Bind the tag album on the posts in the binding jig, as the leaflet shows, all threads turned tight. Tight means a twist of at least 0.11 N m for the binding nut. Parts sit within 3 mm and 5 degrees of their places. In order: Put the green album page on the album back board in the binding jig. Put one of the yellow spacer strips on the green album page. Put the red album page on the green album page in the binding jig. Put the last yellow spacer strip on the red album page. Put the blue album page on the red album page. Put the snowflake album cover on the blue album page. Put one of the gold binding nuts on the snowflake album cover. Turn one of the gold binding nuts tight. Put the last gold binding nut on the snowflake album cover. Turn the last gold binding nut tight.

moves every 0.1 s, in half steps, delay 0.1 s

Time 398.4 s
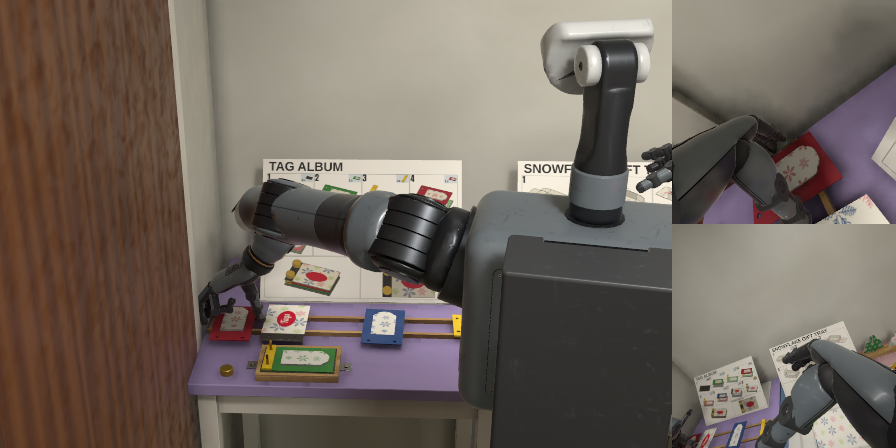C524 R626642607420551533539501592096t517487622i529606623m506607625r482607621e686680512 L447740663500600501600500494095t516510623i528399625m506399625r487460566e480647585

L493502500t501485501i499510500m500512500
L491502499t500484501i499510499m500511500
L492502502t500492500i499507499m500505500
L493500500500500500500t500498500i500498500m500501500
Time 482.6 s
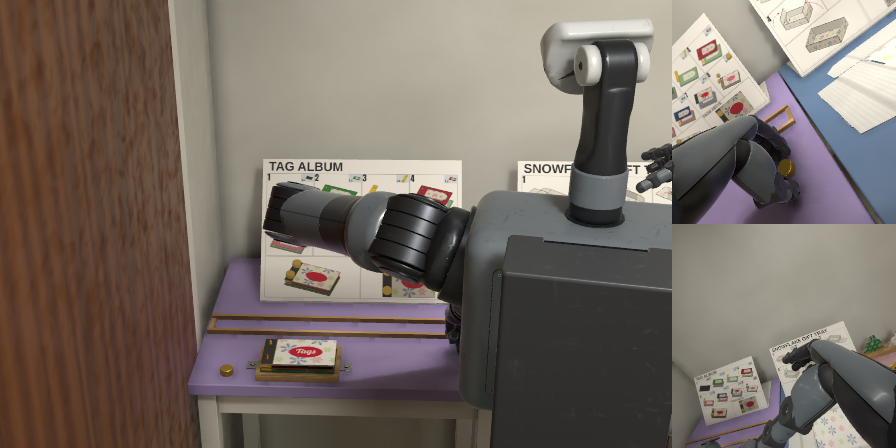C524 R626642607421551533539501592096t517487622i529606623m506607625r482607621e687680512 L561742628501600500503500400036t517479623i526427625m506427625r487460567e485649587

Lt500489500i499512500m500512500
Lt500489500i499511500m500511500
Lt500494500i499506500m500505500
Lt500500499i500501499m500501499r500500499
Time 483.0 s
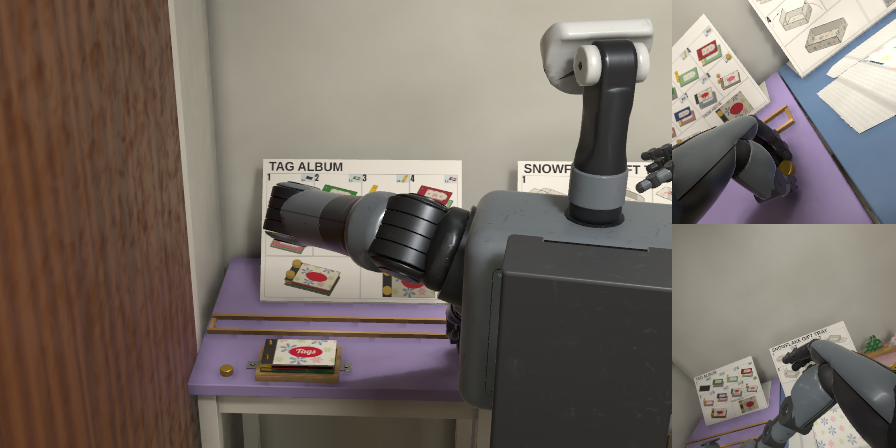C524 R626642607420551533539501592096t517487622i529606623m506607625r482607621e687680512 L561742628501600500503500400018t516472624i525438625m506437625r487460567e485649587

Lt501495498i500502498m500502498r500500498
Lt501491497i500504498m500504497r500500497
L500496500t502488497i500505499m500505498r500500497
L500478500500498500500t501487497i500506499m500506498r500500497
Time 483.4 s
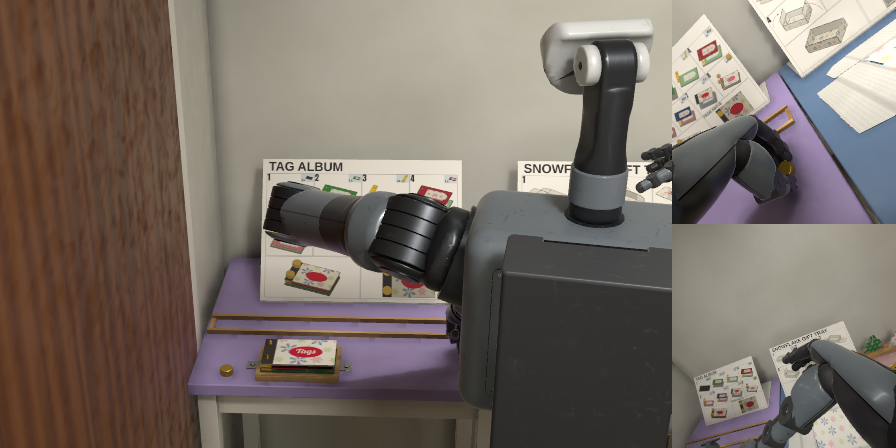C524 R626642608421551533539501592096t517487622i529606623m506607625r482607621e687680512 L561742628500600500503500400018t517471623i525438624m506437624r487460565e485649587

L498458499500494500500i499507498r500500497
L491446499500480500500t501487497m500507498r500500497
L483444500500464500500r500500497
L463460501500452500500r500500497
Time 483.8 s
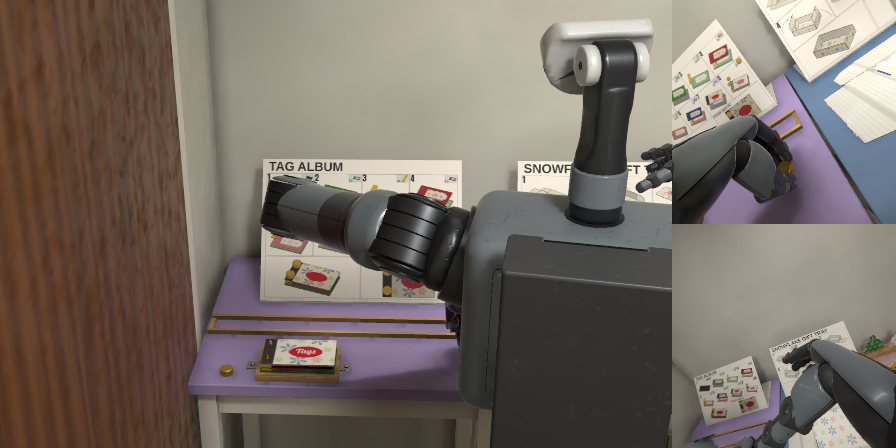C524 R626642607420551533539501592096t517487622i529606623m506607625r482607621e687680512 L560733628501600500513500401016t517470623i525439624m506437624r487460561e483645587

L444478501500444500500
L436492502500442500500t501487496r500499498
L437498503500440500500
L440500503500440500500
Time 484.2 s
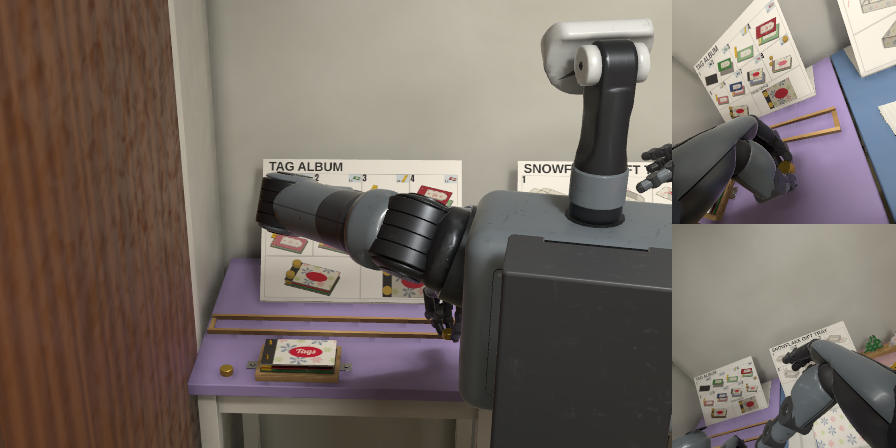C524 R626642607420551533539501592096t517487622i529606623m506607625r482607621e687680512 L548728629501600501552500415016t517470623i525439624m506437625r487459558e481645586

L444502501500440500500r500499498
L446502502499440502500
L449500504499440502500
L450500502500438500500
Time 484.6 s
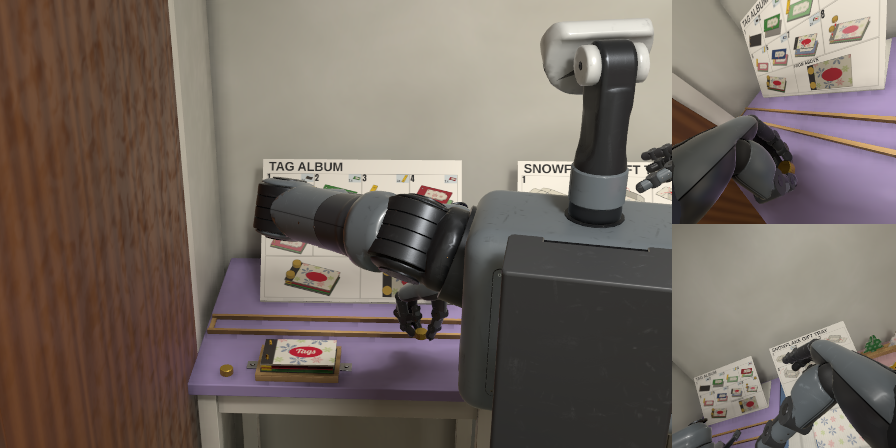C524 R626642607420551533539501592096t517487622i529606623m506607625r482607621e687680512 L536729629500600501584500446016t517470623i525439624m506437625r487458556e481647585

L450500502500438500500
L450500502500440500500
L451500501500440500500
L453500502500440500500
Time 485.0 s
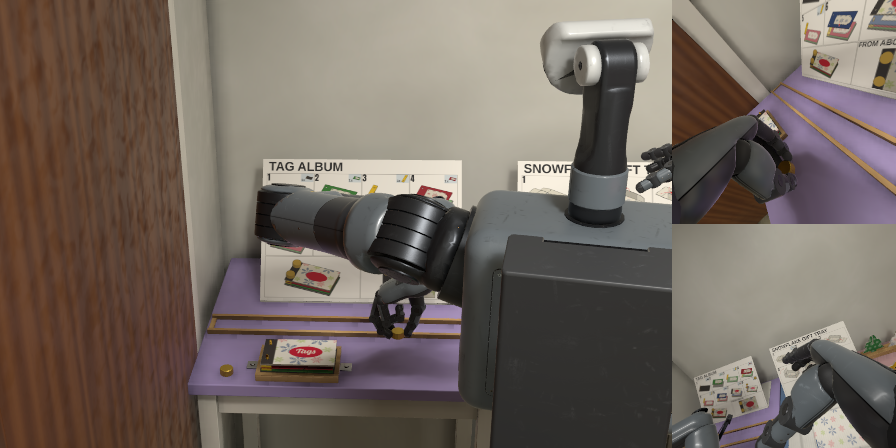C524 R626642608421551533539501592096t517487622i529606623m506607625r482607621e687680512 L525729630500600502599500489016t517470623i525439624m506437625r487458556e480649584

L453500502500440500500
L453500502500440500500
L452500503500440500500e499492502
L452500503500440500500e497488501
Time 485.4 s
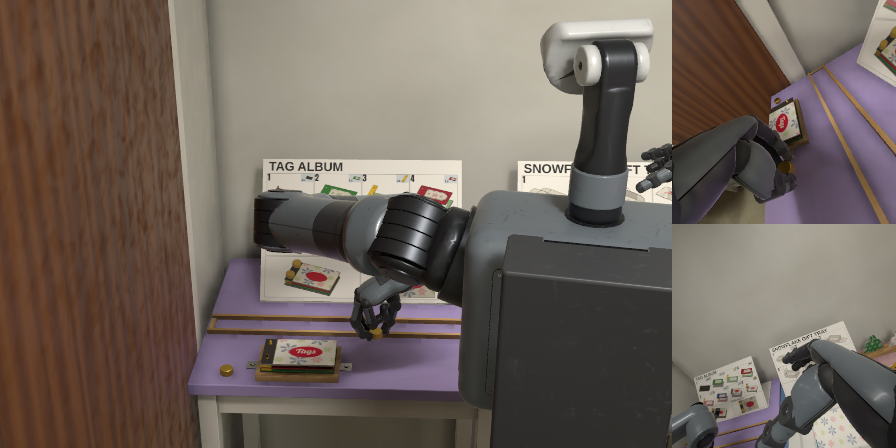C524 R626642608421551533539501592096t517487622i529606623m506607625r482607621e687680512 L515729630499600501594500535016t517470623i525439624m506437625r487458556e480650583

L452498503500440500500
L451500501500440500500
L448500501500438500500
L447500503500440500500
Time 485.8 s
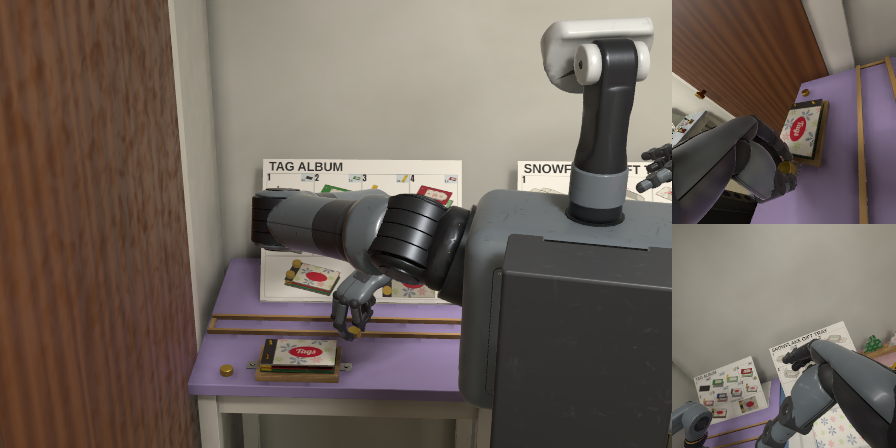C524 R626642607421551533539501592096t517487622i529606623m506607625r482607621e687679512 L504729631498600501569501573016t517470623i525439624m506437625r487458556e478650582

L447500503501440498500
L446500502501440498500
L443498502500440500500
L440500503500442500500
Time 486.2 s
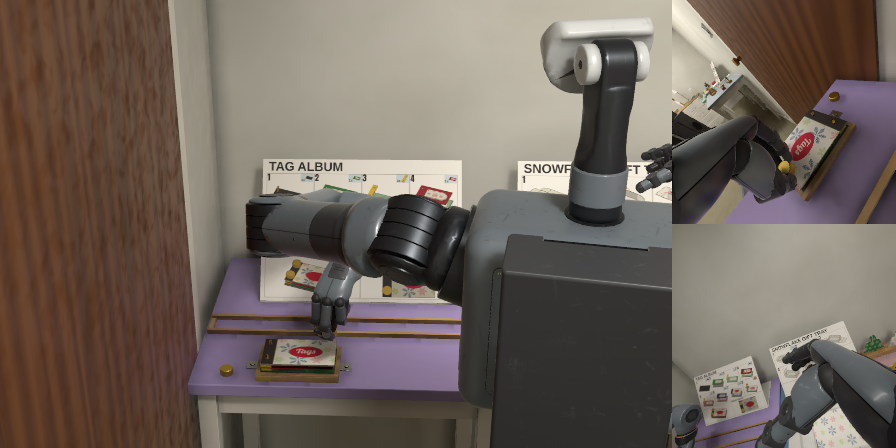C524 R626642608420551533539501592096t517487622i529606623m506607625r482607621e687679512 L492729632498600500530500596016t517470623i525439624m506437625r487458556e476651580

L439500504503442499500
L435500504503442499500
L430498503500444500500
L434500501500452500500
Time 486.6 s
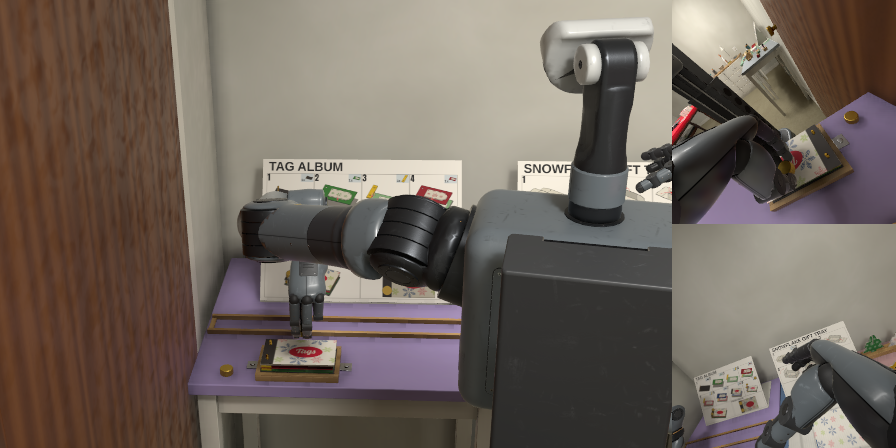C524 R626642608421551533539501592096t517487622i529606623m506607625r482607621e687679512 L479728633497600500486500599016t517470623i525439624m506437625r487458556e475652578

L444502501502464501500
L460510502502480501500
L479516503500492500500
L492512502
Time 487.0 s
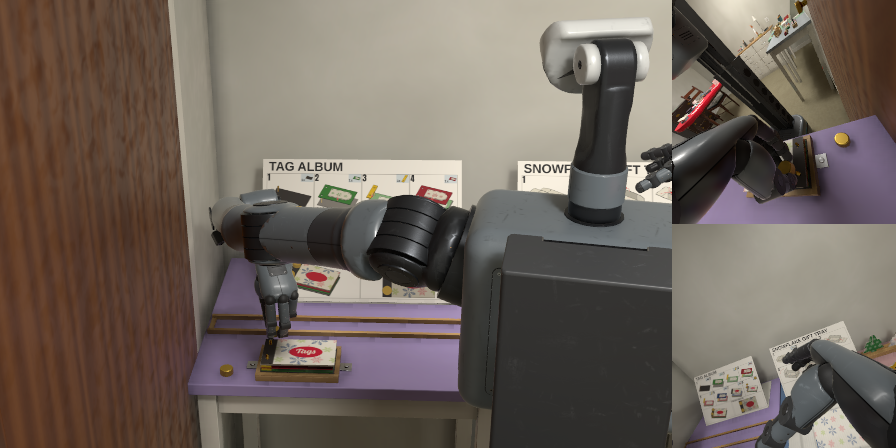C524 R626642607421551533539501592096t517487622i529606623m506607625r482607621e687679512 L468730633498600500464499593016t517470623i525439624m506437625r487458556e477654580

hold
L498500499502500501500
hold
hold
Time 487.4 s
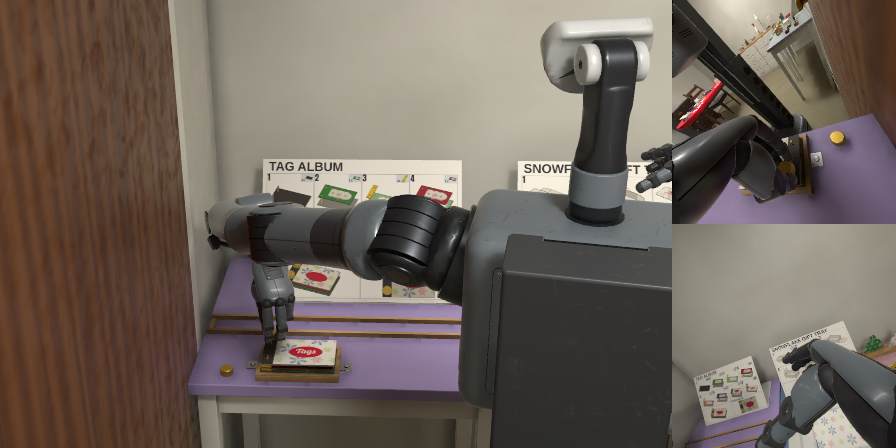C524 R626642608421551533539501592096t517487622i529606623m506607625r482607621e687679512 L467731633497600500463499593016t517470623i525439624m506437625r487458556e477654580

L501500498
L501502496
L501504496
L499506497
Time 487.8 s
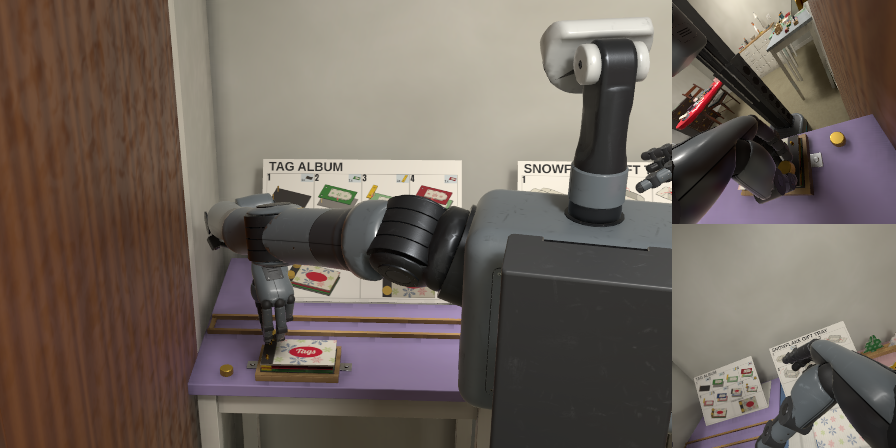C524 R626642608421551533539501592096t517487622i529606623m506607625r482607621e687679512 L467731633497600500463499593016t517470623i525439624m506437625r487458556e477654579

L500506500
L502506501
L502504501
L500504500
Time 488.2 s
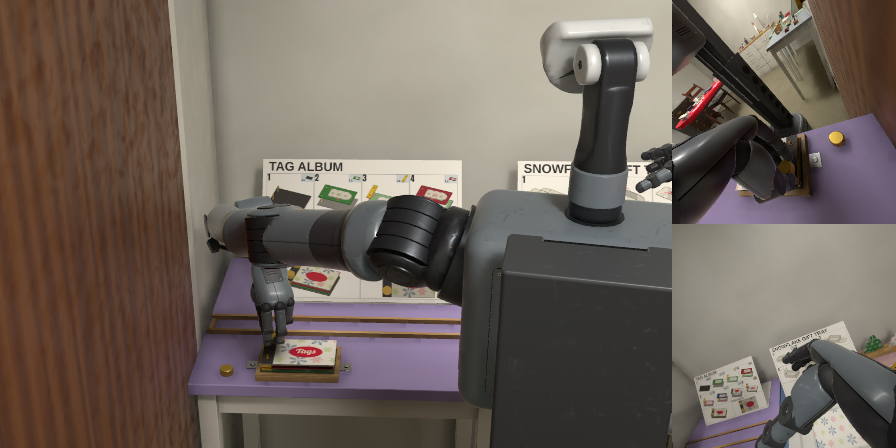C524 R626642607421551533539501592096t517487622i529606623m506607625r482607621e687679512 L467733633497600500463499593016t517470623i525439624m506437625r487458556e477655579

hold
hold
hold
L500502500
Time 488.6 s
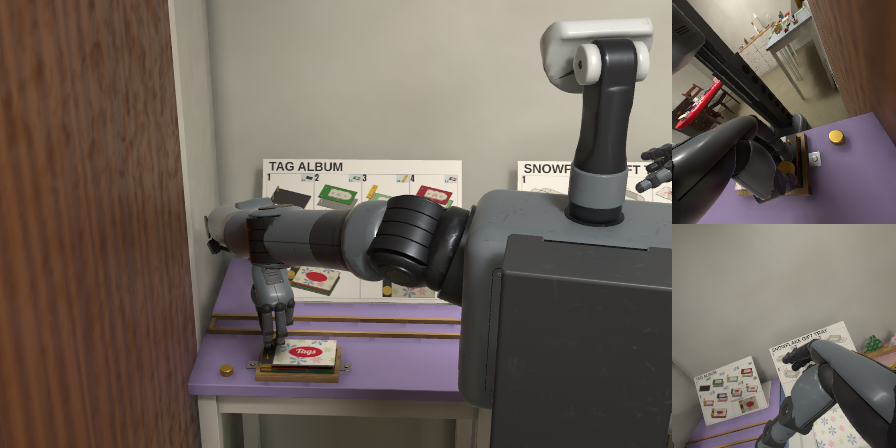C524 R626642607421551533539501592096t517487622i529606623m506607625r482607621e687679512 L467733633497600500463499593016t517470623i525439624m506437625r487458556e478655579

L498504499
hold
Lm500508497r500499500
hold
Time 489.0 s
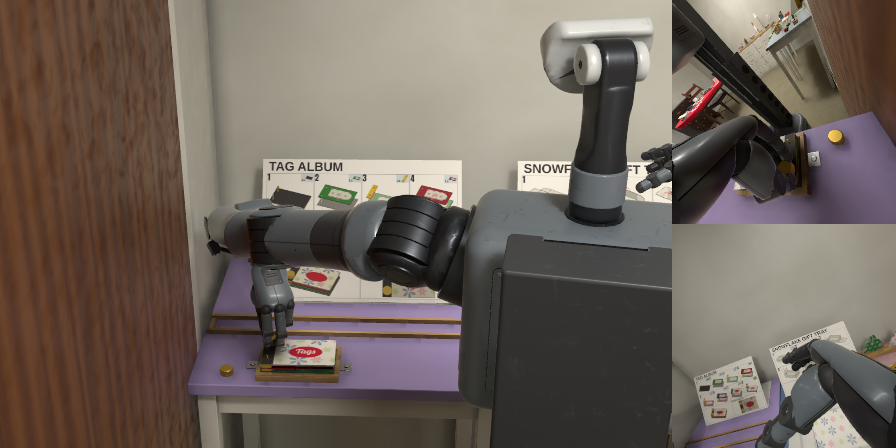C524 R626642608421551533539501592096t517487622i529606623m506607625r482607621e687679512 L467734632497600500463499593016t517470623i525439624m506437625r486457556e478655580

hold
L500502500
L500504500
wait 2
Lt501488497i500505499m500507497
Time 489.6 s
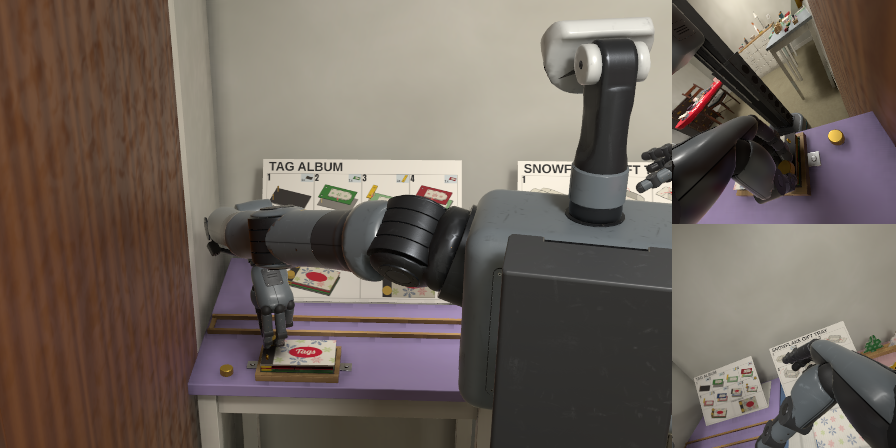C524 R626642607420551533539501592096t517487622i529606623m506607625r482607621e687679512 L467734632497600500463499593016t517471623i525439624m506438624r486457556e478655580

L500500500500504500500
L500500500500514500500
L500500500500530500500
L501502503499552502500t500489497i500504499m500505498
L501502503497574501500
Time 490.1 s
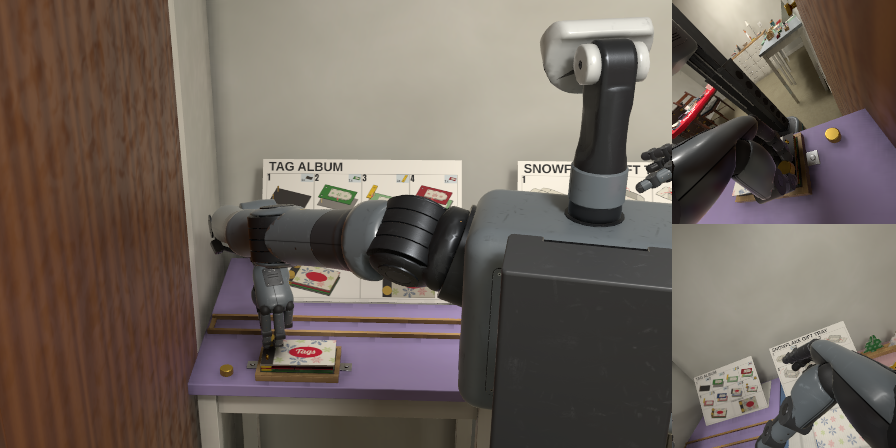C524 R626642607421551533539501592096t517487622i529606623m506607625r482607621e687679512 L467734632498600500479500598016t517471623i525439624m506438624r486457556e478654580

L501502503497594501500
L502502501497606501500
L502502501498610499500
L502502501498610499500
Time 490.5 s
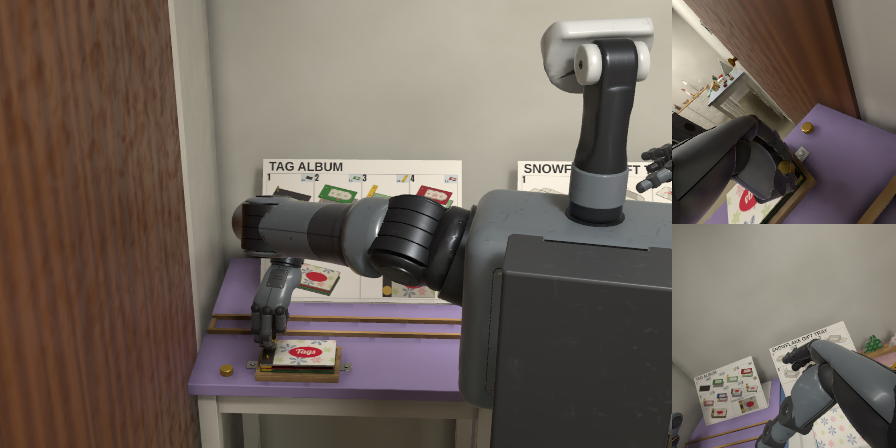C524 R626642608420551533539501592096t517487622i529606623m506607625r482607621e687679512 L467734633498600499548502588016t517471623i525439625m506438624r486457556e472648577

L503502499497612501500
L503502499497612501500
L503502499498610499500
L503502499498610499500
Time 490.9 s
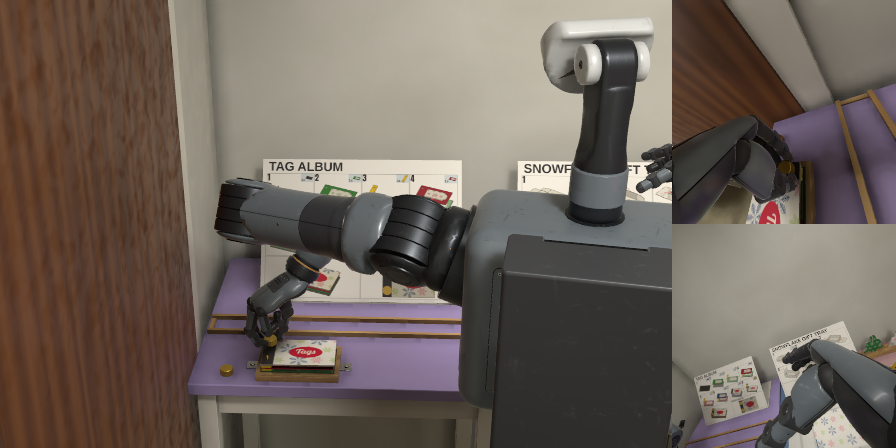C524 R626642608420551533539501592096t517487622i529606623m506607625r482607621e687679512 L468734633498600499597502523016t517471623i525439625m506437624r486457556e464637569

L503502499498610499500
L501502498499610497500
L501502498499610497500
L501502498499606497500
